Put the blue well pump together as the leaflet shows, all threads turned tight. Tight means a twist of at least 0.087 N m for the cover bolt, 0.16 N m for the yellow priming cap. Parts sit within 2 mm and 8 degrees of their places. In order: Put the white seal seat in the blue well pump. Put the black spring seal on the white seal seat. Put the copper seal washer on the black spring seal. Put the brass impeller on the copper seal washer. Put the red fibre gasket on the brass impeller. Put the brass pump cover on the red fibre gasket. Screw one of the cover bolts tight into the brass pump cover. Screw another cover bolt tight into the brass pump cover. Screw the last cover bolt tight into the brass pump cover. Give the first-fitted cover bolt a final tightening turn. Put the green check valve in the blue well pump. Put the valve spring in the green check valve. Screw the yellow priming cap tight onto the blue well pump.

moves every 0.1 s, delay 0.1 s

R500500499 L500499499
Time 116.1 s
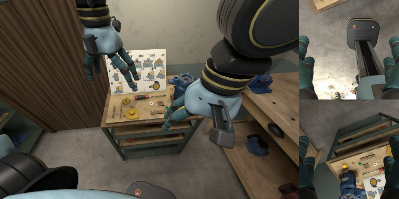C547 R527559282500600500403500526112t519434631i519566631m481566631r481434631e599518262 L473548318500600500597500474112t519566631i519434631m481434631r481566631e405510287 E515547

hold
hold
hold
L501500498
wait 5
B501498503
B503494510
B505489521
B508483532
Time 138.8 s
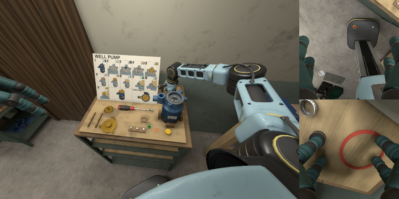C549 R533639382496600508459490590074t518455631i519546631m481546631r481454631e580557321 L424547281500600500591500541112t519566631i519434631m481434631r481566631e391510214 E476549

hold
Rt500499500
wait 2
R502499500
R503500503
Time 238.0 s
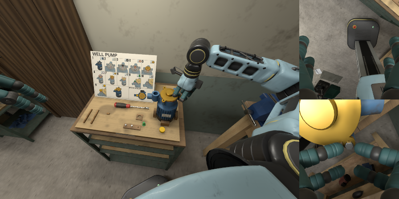C549 R541595338500600500555500584012t519486609i519514609m481514608r481486608e607550300 L424546281500600500591500541112t519566631i519434631m481434631r481566631e391510215 E476549

R503499510500427500500m500500501r500500501
R501499511500427500500
R499499510500428500500e495497505
R497500510500428500500e493496507
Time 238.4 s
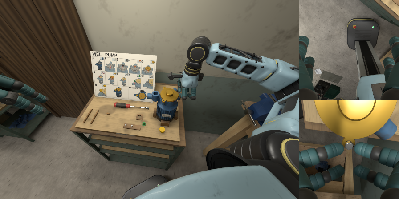C549 R542595341500600500489500599012t519486609i519514609m481515609r481485609e606550301 L424546281500600500591500541112t519566631i519434631m481434631r481566631e391510215 E476549

R494500509500428501500e493496508
R492499508500427500500e492496509
R490499506501427500500
R489499504501428500500
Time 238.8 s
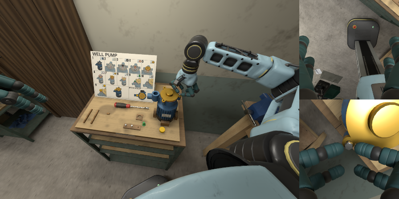C549 R540595344500600499422500563012t519486609i519514609m481514609r481486609e605549303 L424546281500600500591500541112t519566631i519434631m481434631r481566631e391510215 E476549

R491499502500441500500
R494499500500462500500
hold
hold
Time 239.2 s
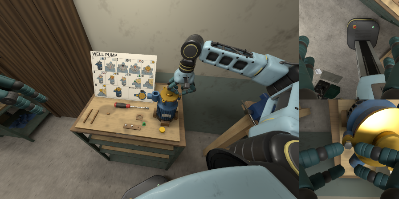C549 R537595345500600500400500509012t519486609i519514609m481514609r481486609e602548305 L424546281500600500591500541112t519566631i519434631m481434631r481566631e391510215 E476549

R500500499
hold
hold
R498499499500487500500
R495499499500467500500
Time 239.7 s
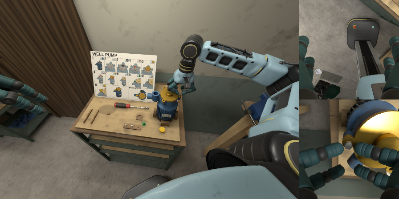C549 R537595345500600500400500506012t519486609i519514609m481514609r481486609e602548306 L424546281500600500591500541112t519566631i519434631m481434631r481566631e391510215 E476549

R494499498500461500500
R495500498500471500500
hold
hold
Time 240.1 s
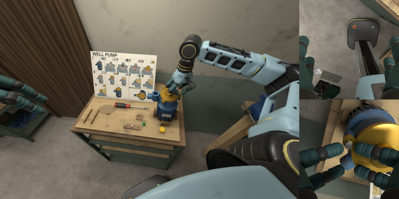C549 R536595345500600500404500472012t519486609i519514609m481514609r481486609e601549307 L424546281500600500591500541112t519566631i519434631m481434631r481566631e391510215 E476549

hold
hold
Rt500501500i500499500m500499500r500501500
Rt500505500i500495500m500495500r500505500
Rm500495500
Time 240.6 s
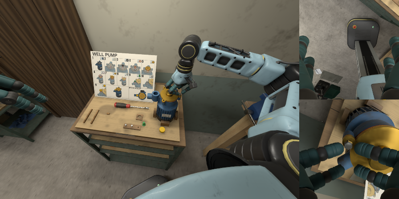C549 R535595345500600500405500469009t519487609i519513609m481513609r481487609e601549307 L424546281500600500591500541112t519566631i519434631m481434631r481566631e391510215 E476549

Rt500505500i500495500m500495500r500505500
Rt500501500i500495500m500495500r500505500
R500499499t500499500i500495500m500495500r500505500
Rt500501499i500499499m500499499r500500499
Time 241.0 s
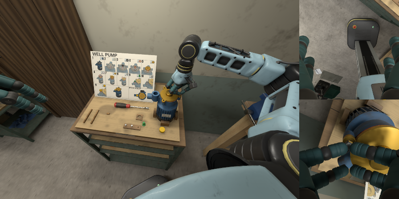C549 R535595345500600500405500469001t519490609i519508610m481507609r481493609e601549307 L424546281500600500591500541112t519566631i519434631m481434631r481566631e391510215 E476549

Rt500504498i500497497m500497497r500503497
hold
hold
R500500499i500496497m500497498
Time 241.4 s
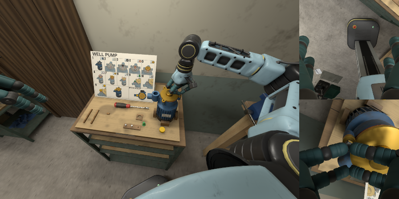C549 R536595345500600500405500469000t519491609i519508609m481506608r481493608e601549307 L424546281500600500591500541112t519566631i519434631m481434631r481566631e391510215 E476549

R502500499500515500500t500504498i500495497r500503498
R506500500500538500500t500504497i500494496m500496497r500504497
R510500499500560500500
R512500497500573500500t500505497i500493495m500495496r500505497
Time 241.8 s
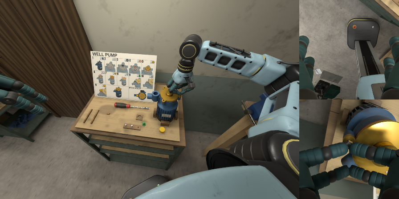C549 R537595345500600500400500499000t519491609i519508609m481506608r481494607e602549306 L424546281500600500591500541112t519566631i519434631m481434631r481566631e391510214 E476549

R512500495501579500500
R511500492500581500500t500506496i500491494m500494496r500506496
R509500489500582500500e507500490
R507500487500582500500i500490493m500493495r500507495e508499490
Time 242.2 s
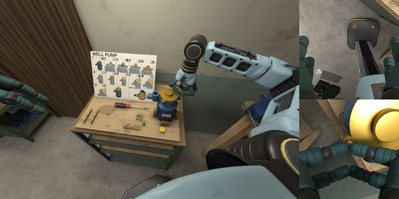C549 R541595343499600500434500575000t519491609i519508609m481506607r481494607e605550303 L424546281500600500591500541112t519566631i519434631m481434631r481566631e390510215 E476549

R504500486500582499500e506498492
R502500485500581499500
R499500485500581500500
R496500486500581500500
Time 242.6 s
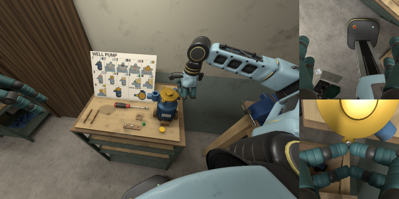C549 R542595340500600500515500599000t519492609i519508609m481506607r481495607e607549300 L424546281500600500591500541112t519566631i519434631m481434631r481566631e391509215 E476549

R493500487500582500500
R490500489500582500500
R488500491500582500500
R487500494500581500500
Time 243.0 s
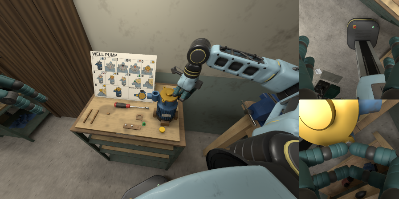C549 R539595336500600500586500551000t519492609i519508609m481506607r481495607e607549301 L424546281500600500591500541112t519566631i519434631m481434631r481566631e391509215 E476549

R489500496500566500500
R492500498500543500500
hold
hold
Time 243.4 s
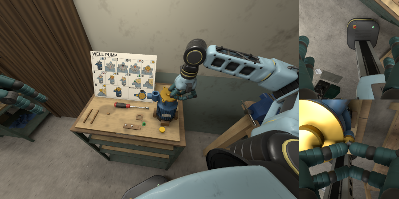C549 R537595336500600500600500496000t519492609i519508609m481506607r481495607e605549302 L424546281500600500591500541112t519566631i519434631m481434631r481566631e391509215 E476549

hold
hold
Ri500491493r500506495
R500500499500498500500t500503498i500495497m500497498r500503498
R500500499500494500500t500499500i500501500m500501500r500499500
